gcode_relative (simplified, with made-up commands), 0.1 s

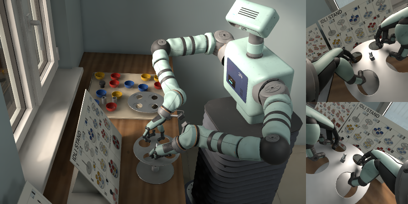R 504 104 121, 3 32 -95, 100 -2 2, 17, tips 14 18 91, 14 59 92, 5 37 53. L 506 191 120, 1 -37 -93, -100 1 -2, 18, tips 14 -18 91, 14 -58 92, 5 -38 53. Base. Camera 841 1094 1070, -25 -77 -58, -96 28 5

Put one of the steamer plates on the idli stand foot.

T1 G91 G1 X-0.2 Y0.3 Z-13.9 A0.0 B0.0 C0.0 S2.4
T2 G91 G1 X0.1 Y-0.1 Z-14.3 A0.0 B0.0 C0.0 S2.3
